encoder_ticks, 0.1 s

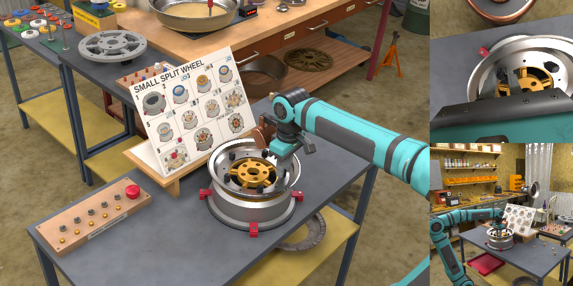R joints -10 -20 117 0 83 -11, 442 63 105, 0 0 -100, -35 94 0, 25. Base. Camera -378 736 986, 70 -38 -60, -46 -89 2
1940,1816,3380,2046,2995,1921,25,0,0,2048

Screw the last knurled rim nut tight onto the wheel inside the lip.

1940,1816,3380,2046,2995,1493,25,0,0,2048
